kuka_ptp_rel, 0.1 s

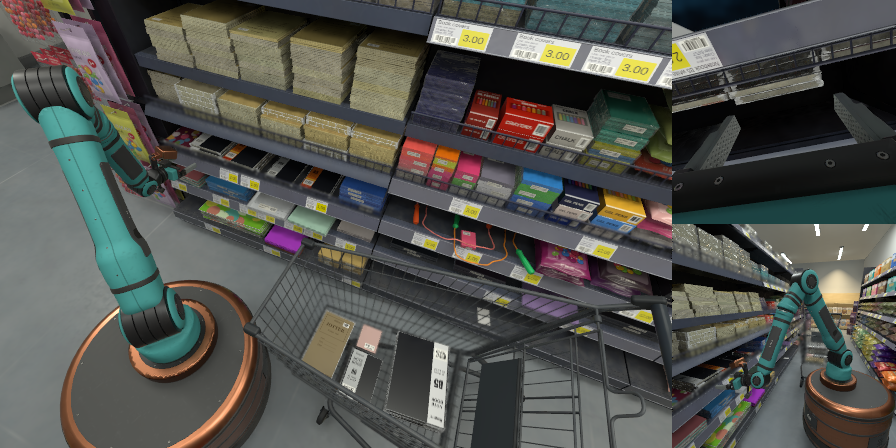R joints -55 32 125 -128 62 162, 628 530 578, 96 15 -23, -16 99 0, 110. Base. Camera -10 -597 1497, 57 29 -76, 50 -87 4

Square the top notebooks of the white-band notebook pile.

PTP_REL {A1 -0.02, A2 0.13, A3 -0.05, A4 0.06, A5 0.30, A6 0.00}
